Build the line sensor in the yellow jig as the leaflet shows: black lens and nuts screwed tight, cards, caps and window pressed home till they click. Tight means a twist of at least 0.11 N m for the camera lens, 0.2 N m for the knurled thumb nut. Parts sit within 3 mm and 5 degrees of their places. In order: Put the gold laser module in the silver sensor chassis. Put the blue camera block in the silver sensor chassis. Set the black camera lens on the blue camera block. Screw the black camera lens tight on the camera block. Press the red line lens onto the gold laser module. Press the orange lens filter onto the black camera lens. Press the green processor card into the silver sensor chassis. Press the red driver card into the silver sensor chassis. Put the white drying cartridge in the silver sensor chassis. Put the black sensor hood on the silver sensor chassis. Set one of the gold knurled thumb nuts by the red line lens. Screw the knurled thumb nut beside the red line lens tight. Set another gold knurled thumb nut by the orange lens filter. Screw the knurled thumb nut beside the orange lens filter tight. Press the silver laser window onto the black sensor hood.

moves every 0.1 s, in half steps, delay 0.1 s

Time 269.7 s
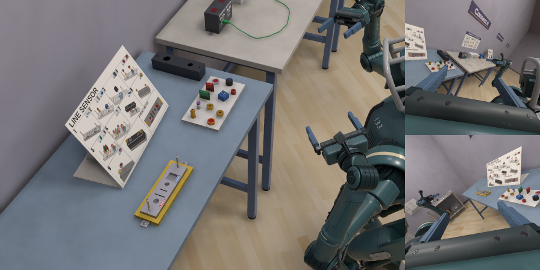C547 R597775623423513437443532576110e653841666 L571764506480507598596479521110e564831440

hold
R500496500 L500496500
R500488500e500488500 L500488500e500488500
R500476500e500476500 L500476500e500478502
R500466500e500466498 L500466500e500466502
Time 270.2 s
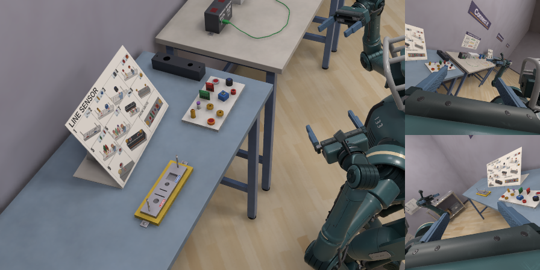C547 R597773623423513437443532576110e653840666 L571762506480507598596479521110e564830440

R500458500e500458500 L500458500e500458500
R500448500e499448504 L500448500e503448494
R500448500e499448504 L500448500e503448492
R500456500e500456502 L500454500e500454498
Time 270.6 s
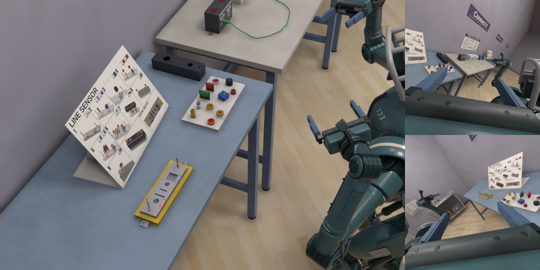C547 R597762623423513437443532576110e653831667 L571752506480507598596479521110e564821439

R500460500e500460500 L500460500e500460500
R500458500e500458500 L500460500e500460500
R500460500e500460498 L500462500e500462502
R500458500e500458500 L500458500e500458500
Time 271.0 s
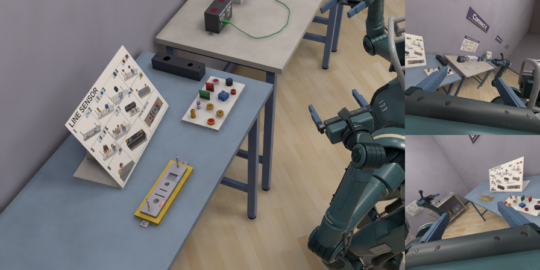C547 R597752623423513437443532576110e653819667 L572742506480507598596479521110e565809439

R500460500e500460500 L500458500e500458500
R500460500e500460500 L500460500e500460500
R500460500e500460500 L500460500e500460502
R500460500e500460500 L500460500e500460502
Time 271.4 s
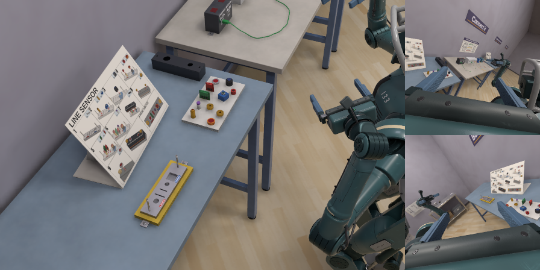C547 R597744623423513437443532576110e653812667 L571734506480507598596479521110e565802439

R500460500e500460500 L500460500e500460502
R500458500e500458500 L500458500e500458500
R500460500e500460500 L500460500e500460500
R500460500e500462500 L500460500e500462500
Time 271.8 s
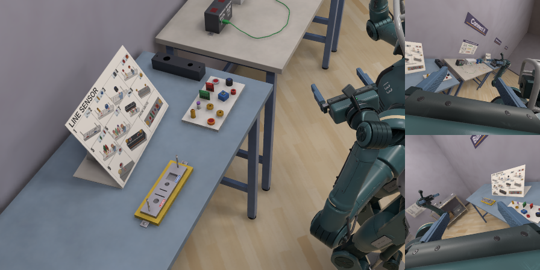C547 R597734623423513437443532576110e653801667 L571723506480507598596479521110e565791439

R500466500e500466498 L500466500e497466506
R500476500e501476494 L500476500e494476509
R500490500 L500490500e497490508
hold
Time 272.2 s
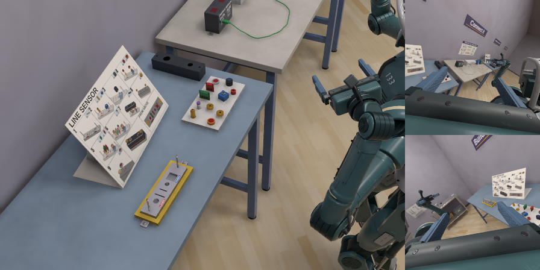C547 R597729623423513437443532576110e653796666 L572718506480507598596479521110e564786440

hold
hold
L500498500
hold
B504501505
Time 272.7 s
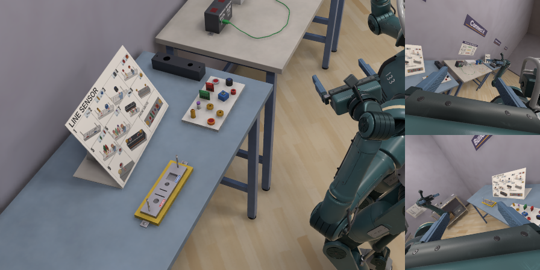C547 R597729623423513437443532576110e653796666 L572718506480507598596479521110e564786440

B512503516
B523506531
B533510546
B542513557
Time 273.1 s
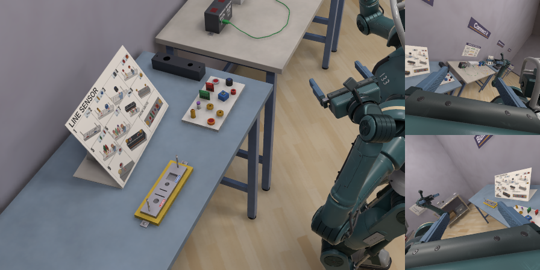C547 R585729620427512432438532572110e642796667 L567718502474507596594480527110e564786437

B548514565
B551515570
B552516572
B551516570
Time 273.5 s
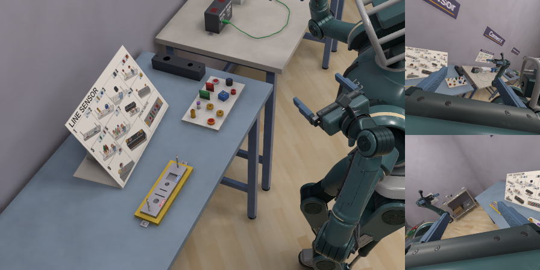C547 R548729607442512419425532558110e597796664 L554718488455507589587479546110e564786424

B547515565
B541513557
B533510546
B523507533
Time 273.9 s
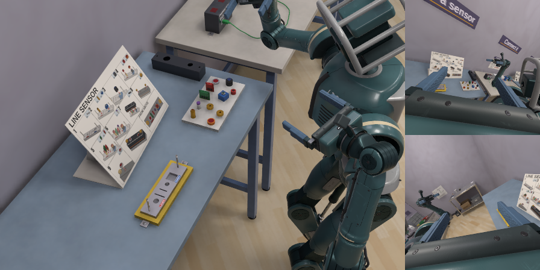C547 R513729585460513409415532542110e544796650 L544718470438507578576479562110e567786408

B513504518
hold
hold
hold
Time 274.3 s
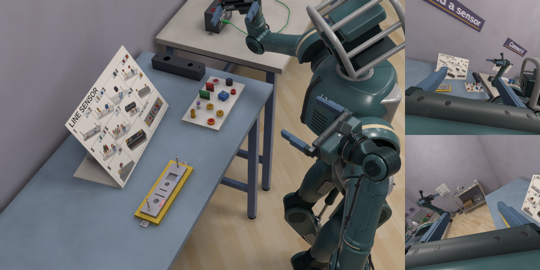C547 R509729581463513408414532539110e537796646 L543718467435507576574479564110e568786405

hold
hold
hold
hold
R492508499505504497460
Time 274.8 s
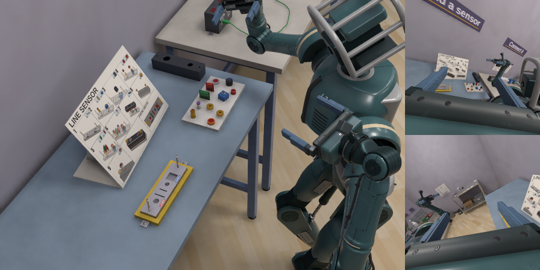C547 R509729582463513408414532539110e538796647 L543718467436507576574479564110e568786406

R480518499509506491460
R470530497516510486460
R464540498521514483460
R463548502525518482460
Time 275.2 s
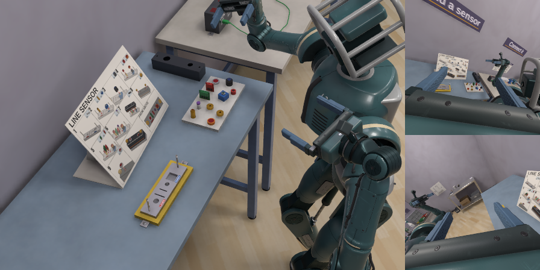C547 R505733581460521411418534545090e539793649 L543718467435507576574479564110e568786406

R465554507525520480460
R466562511525520480460
R465570515525520482500
R467578517525522482500
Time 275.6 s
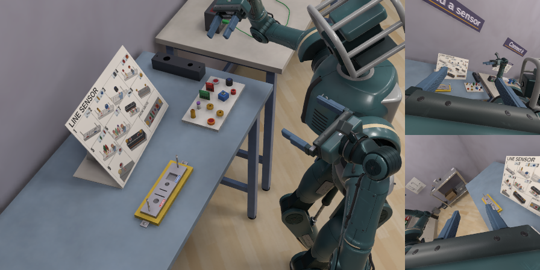C547 R496746583452546425432535564050e543787654 L543718467435507576574479564110e568786406

R469584519527522482500
R472588524527522482500e515502508
R474594526525524482500
R477600529525524484500
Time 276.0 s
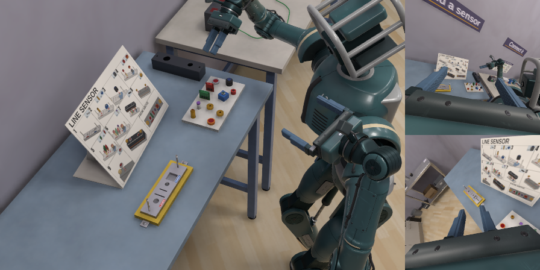C547 R489765587449565444449529581032e547787656 L543718467435507576574479564110e568786406

R481602531525524486500
R483604532525524486500
R485608532525524486500
R487606532524522488500
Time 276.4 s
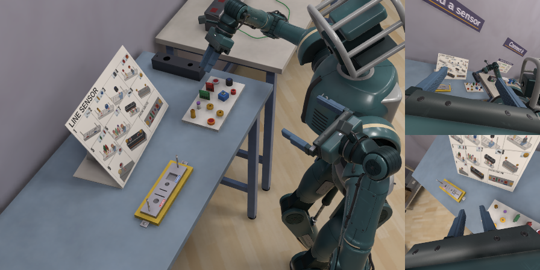C547 R485788594450580467468519593032e552789658 L543718467435507576574479564110e568786406

R489606533522522489500
R491604531522522489500
R492602527520520491500
R489592519515514494500
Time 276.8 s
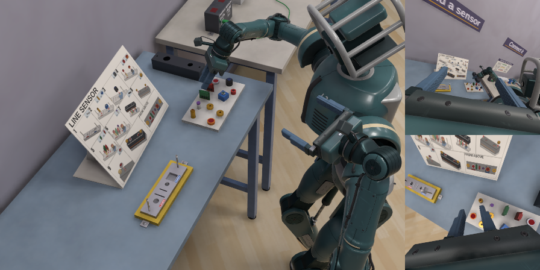C547 R482811601453588489485505599032e554794658 L543718467435507576574479564110e568786406

R486578510
R485560504502502498500
R488544500
R492522499
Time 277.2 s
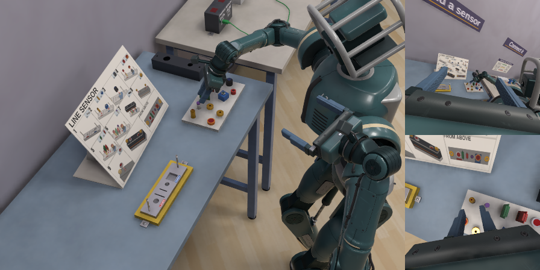C547 R479827603455589496490500600032e555798656 L543718467435507576574479564110e568786406

R498506500
hold
hold
R492510497
R485524496
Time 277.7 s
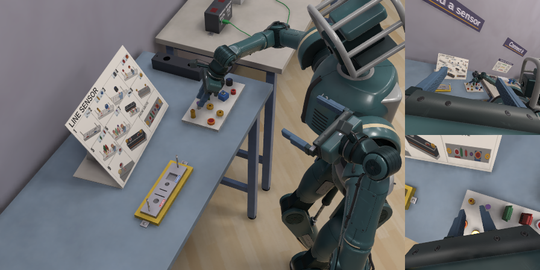C547 R478828603455589496490500600032e555799656 L543718467435507576574479564110e568786406

R479536495
R477542494
R478538497
R482534497
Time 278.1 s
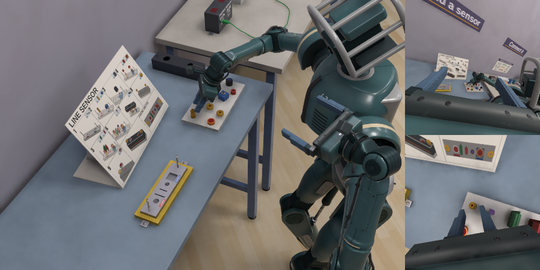C547 R474835602455589495490500600032e554802653 L543718467435507576574479564110e568786406

R488526500
R492518499
R494510499
hold
